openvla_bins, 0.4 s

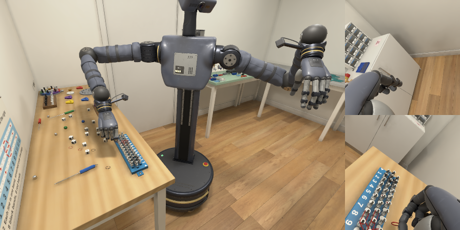R -260 116 761, 2 93 38, 46 33 -82, 0, tips 17 41 107, 19 51 108, 6 44 67, -10 41 60, -22 41 54. L 442 -58 587, -3 88 47, 25 -44 86, 96, tips 15 12 123, 21 -106 124, 4 -106 125, -13 -107 122, -28 -104 102. Base. Camera 530, 3 -88 -47

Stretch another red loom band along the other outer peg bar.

142 140 136 128 117 121 1 128 128 128 128 128 128 128 128 128 128 128 128 128 128 128 128 128 128 128 128 128 255 128 128 128 128 128 128 128 128 128 128 128 128 128 128 128 128 128 128
